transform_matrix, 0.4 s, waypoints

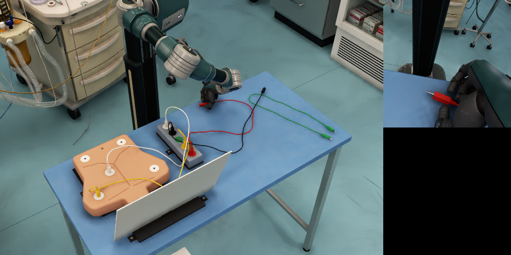R 314 -22 -1, -12 -32 -94, -87 49 -6, 12, tips 18 28 107, 17 66 108, 7 43 74, -10 40 66, -22 39 60. Base. Camera 1288 -1212 1340, -48 54 -69, 76 66 -1
matrix: -0.479 -0.870 -0.119 0.314 -0.811 0.491 -0.319 -0.022 0.336 -0.056 -0.940 -0.001; gripper: 0.012; thumb: 0.018 0.028 0.107; index: 0.017 0.066 0.108; middle: 0.007 0.043 0.074; ring: -0.010 0.040 0.066; little: -0.022 0.039 0.060
base: 0.000 0.000 0.000

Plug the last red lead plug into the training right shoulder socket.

matrix: -0.480 -0.869 -0.121 0.314 -0.811 0.491 -0.318 -0.023 0.336 -0.055 -0.940 -0.008; gripper: 0.011; thumb: 0.017 0.029 0.106; index: 0.017 0.065 0.107; middle: 0.007 0.044 0.074; little: -0.021 0.039 0.059
